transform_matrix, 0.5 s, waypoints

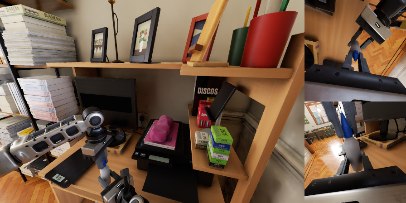R 419 308 845, 41 90 -14, 91 -41 0, 34. L 418 307 922, 0 -1 -100, -100 -4 1, 18. Camera 130 24 1315, 91 24 -34, 25 -97 0
right matrix: 0.055 0.911 0.409 0.419 0.126 -0.412 0.902 0.308 0.991 0.002 -0.137 0.845; gripper: 0.034
left matrix: 0.038 -0.999 -0.005 0.418 -0.999 -0.038 -0.008 0.307 0.008 0.005 -1.000 0.922; gripper: 0.018

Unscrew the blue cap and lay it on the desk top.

right matrix: 0.052 0.911 0.409 0.419 0.129 -0.412 0.902 0.309 0.990 0.006 -0.139 0.845; gripper: 0.028
left matrix: 0.892 -0.451 0.000 0.416 -0.451 -0.892 -0.009 0.305 0.004 0.008 -1.000 0.923; gripper: 0.011
